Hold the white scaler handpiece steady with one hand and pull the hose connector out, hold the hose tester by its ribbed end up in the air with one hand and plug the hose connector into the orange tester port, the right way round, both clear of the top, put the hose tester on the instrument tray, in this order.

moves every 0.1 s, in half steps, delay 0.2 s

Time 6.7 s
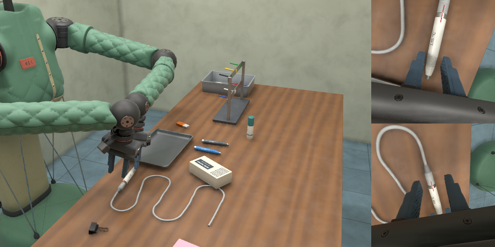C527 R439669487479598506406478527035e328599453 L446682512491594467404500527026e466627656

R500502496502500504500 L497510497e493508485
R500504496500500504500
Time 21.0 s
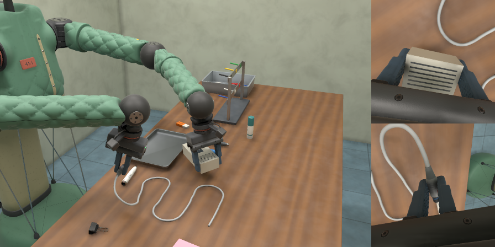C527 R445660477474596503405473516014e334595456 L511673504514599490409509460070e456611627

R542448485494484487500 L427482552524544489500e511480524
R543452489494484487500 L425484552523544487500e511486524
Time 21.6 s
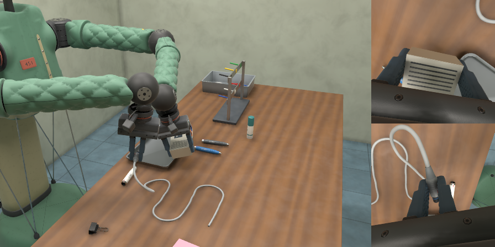C527 R459646472487599495401487500014e339588458 L488669519527596503404527512070e464601643

R535484548493482485500 L427488552523542487500
R531488556494484487500 L430486548523544487500
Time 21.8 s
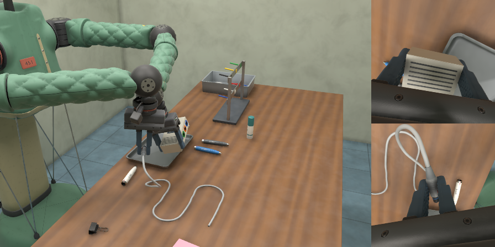C527 R464642475493599492401493493014e341586460 L480668524533594505409530529070e465597647

R522496561496486491500 L434488544523544487500e498470501
R514500564498488490500 L440490541523544487500
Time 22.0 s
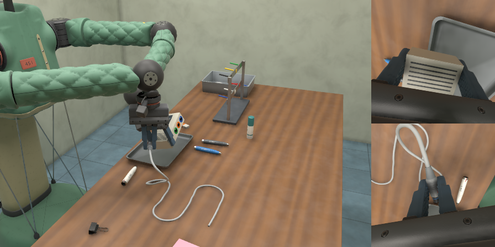C527 R468641480499599489401498486014e343586461 L472667530538592507417531546070e466594650

R511502566498490490500 L446488536523544487500
R508502565498492492500 L454492530523542487500
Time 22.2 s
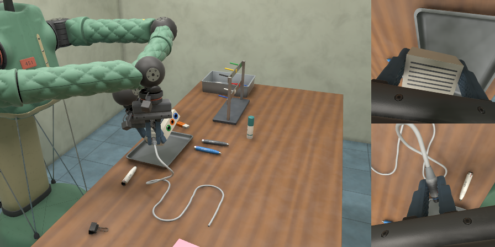C527 R470641487503599488402501481014e345586462 L465666534544589507428531562070e466590651

R506502565497492495500 L463492524521542488500
R503504567497492495500 L471492518519540489500
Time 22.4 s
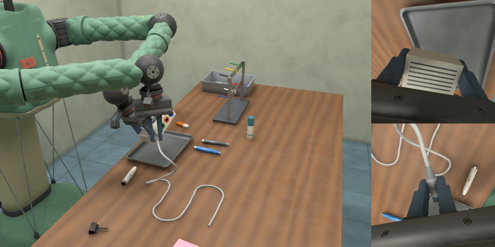C527 R471642494507599487403504478014e346586462 L460665538549587507440528575070e466586652

R501504568498494496500e526504514 L481492516518538487500e492476488
R498504567498496496500e528506513 L487494510515530489500e492480488
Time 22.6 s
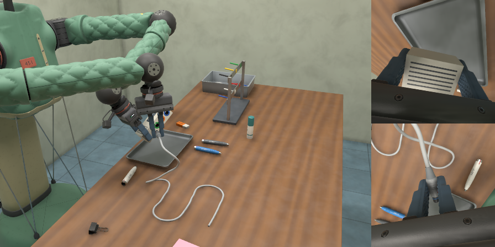C527 R472642501509599486403506475014e348586463 L456665540554584505454525585070e466583652

R497504565499496498500e529508515 L494494505510518493500
R497508565e529510515
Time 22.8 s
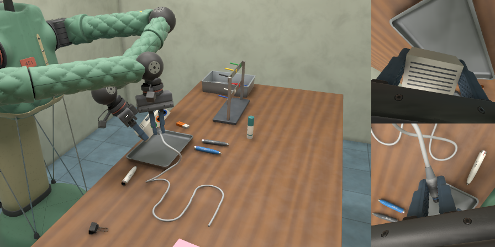C527 R472643508511598486404507473014e350586464 L455665541558581503468520592070e465579652

R496508563e533510518
R496506563e530510517
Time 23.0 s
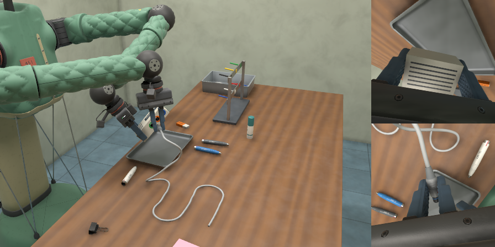C527 R472644515512598486404507472014e352586465 L454665541560580502473518595070e464577651

R495504560e530510517 L499496503499502498500
R495502546e524510513
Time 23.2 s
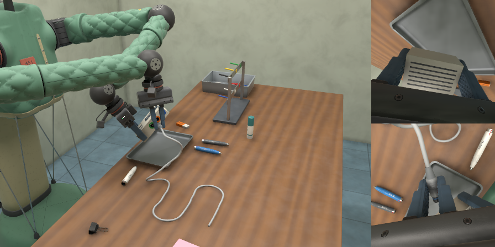C527 R472646521512598486404507472014e354586466 L454665541560580502473518595070e464577651

R495502531e521510512 L496494502
R496500515
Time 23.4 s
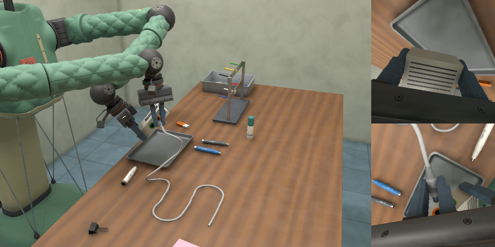C527 R471646527512598486404507472014e357586468 L454665541560580501474518595070e464577651

hold
hold
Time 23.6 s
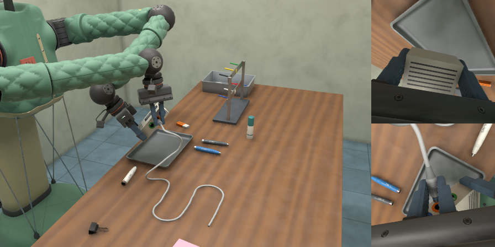C527 R471647529512598486404507472014e358586469 L454665541560580501474518595070e464577651

hold
R500496504499500498500
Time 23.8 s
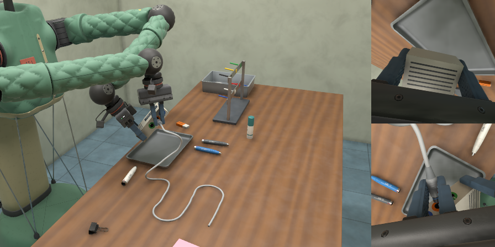C527 R471647529512598486404507472014e358586469 L454665541560580501474518595070e464577651

hold
L499496503
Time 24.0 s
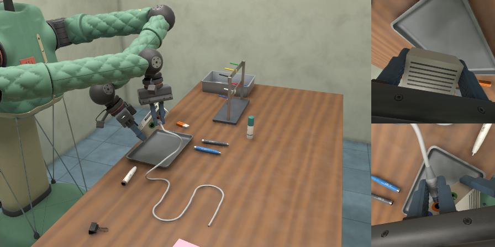C527 R471647529512598486404507472014e358586469 L454665541560580501474518595070e464577651

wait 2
R496496506
R494496511501502497500 L499496503
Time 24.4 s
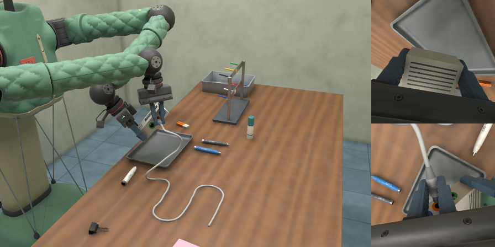C527 R471647530512598486404508472014e358586469 L454665541560580501474518595070e464577651

R494496511
R496496511
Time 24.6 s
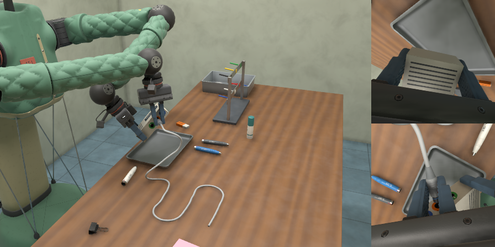C527 R471647530512598486404508472014e358586469 L454665541560580501474518595070e464577651

R496498511
R497498512 L500496500
